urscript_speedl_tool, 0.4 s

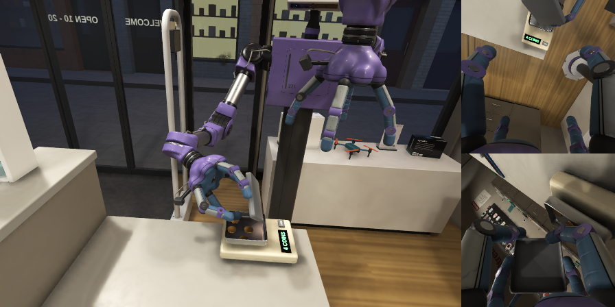R 46 412 512, 70 32 -64, 68 1 74, 93, tips 0 -44 174, 32 0 171, 18 69 178, -69 -18 178. L 255 199 552, 0 100 0, -87 0 49, 195, tips 0 110 179, 110 0 179, 0 -110 179, -110 0 179. Camera 544, 2 45 89, 100 -4 0

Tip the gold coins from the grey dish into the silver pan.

speedl(in_tool([-0.013, 0.008, 0.008, 0.04, 0.22, -0.13]), a=5) # right
rq_move(153) # right
set_thumb([0.000, 0.000, 0.000]) # right
set_index([0.000, 0.000, 0.000]) # right
set_middle([0.000, 0.000, 0.000]) # right
set_ring([0.000, 0.000, 0.000]) # right
speedl(in_tool([0.000, 0.000, 0.000, 0.00, 0.00, 0.00]), a=5) # left
rq_move(0) # left
set_thumb([0.000, 0.000, 0.000]) # left
set_index([0.000, 0.000, 0.000]) # left
set_middle([0.000, 0.000, 0.000]) # left
set_ring([0.000, 0.000, 0.000]) # left
